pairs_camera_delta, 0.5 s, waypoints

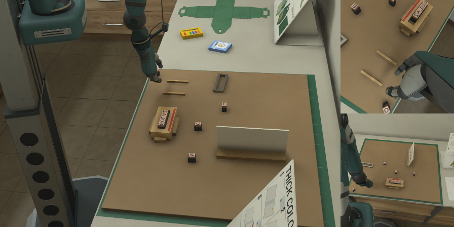R -38 -145 1685, 34 25 90, -7 97 -24, 22, tips 15 21 125, 16 73 125, 7 43 74. Base. Camera 960, -6 -80 -59

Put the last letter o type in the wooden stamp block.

position x=-13 y=-24 z=+46 rotation rx=-9.4 ry=-12.4 rz=-34.3 grip=-1 thumb thumb_x=+0 thumb_y=+0 thumb_z=+0 middle middle_x=+0 middle_y=+0 middle_z=+0
